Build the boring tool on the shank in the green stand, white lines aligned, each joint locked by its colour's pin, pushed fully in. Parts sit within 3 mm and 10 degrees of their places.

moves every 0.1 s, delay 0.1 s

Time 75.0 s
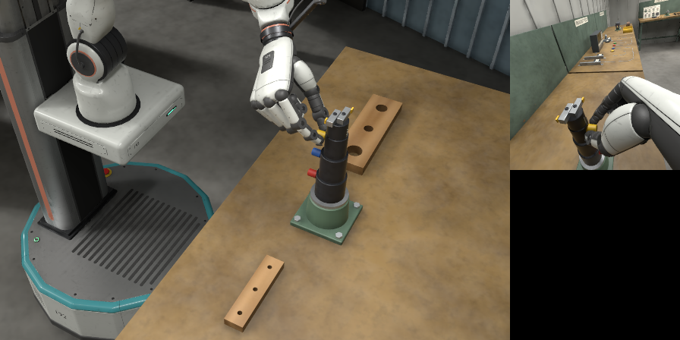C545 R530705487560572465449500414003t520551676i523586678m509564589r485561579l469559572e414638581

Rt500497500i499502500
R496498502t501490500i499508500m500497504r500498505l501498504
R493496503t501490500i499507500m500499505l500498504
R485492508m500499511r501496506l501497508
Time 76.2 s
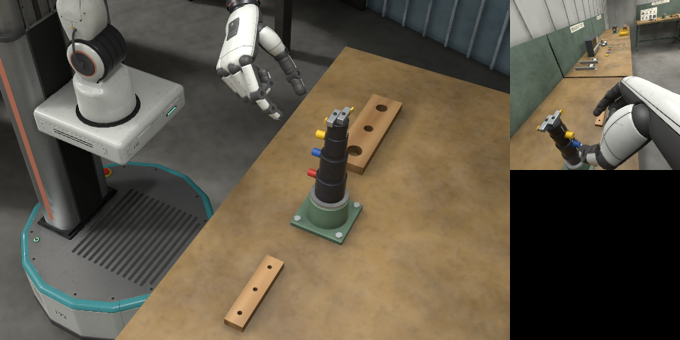C545 R514692496560572464449500414044t521522677i522612678m509562604r486557594l469556584e395637590

hold
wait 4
R499500499
hold
hold
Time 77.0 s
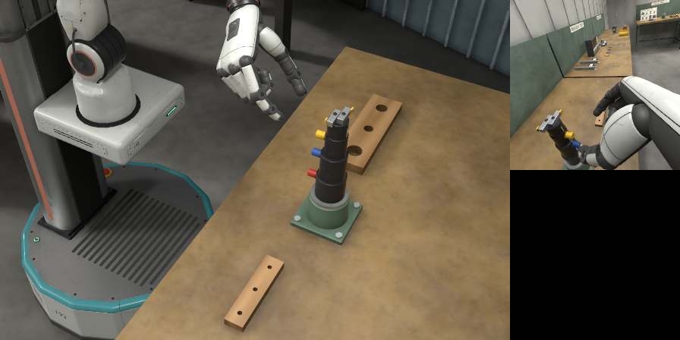C545 R514693496560572465449500414045t521521677i522612678m509561605r486557594l470555584e395637590

R500499500
hold
hold
hold
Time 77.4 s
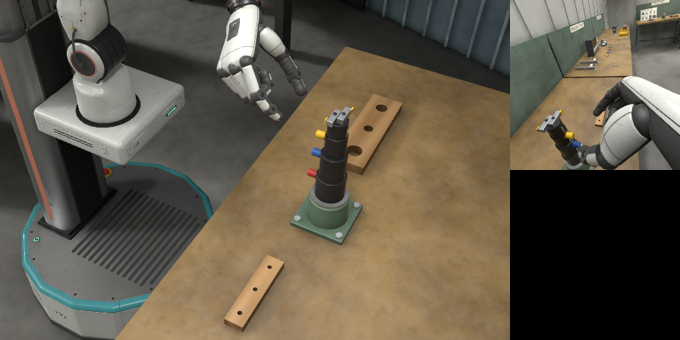C545 R514692496560572465449500414045t521521677i522612678m509561605r486557594l470555584e395637589

hold
hold
hold
hold
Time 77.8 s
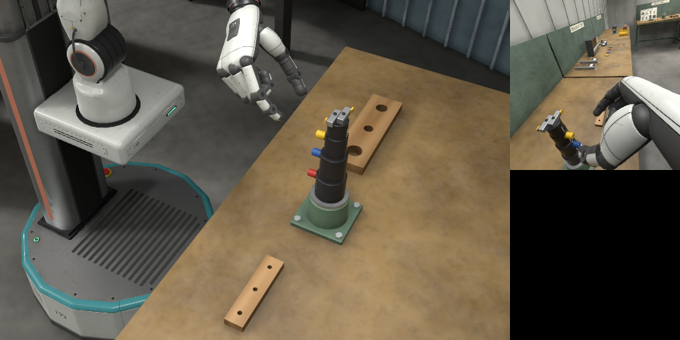C545 R514692496560572465449500414045t521521677i522612678m509561605r486557594l470555584e395637589

done
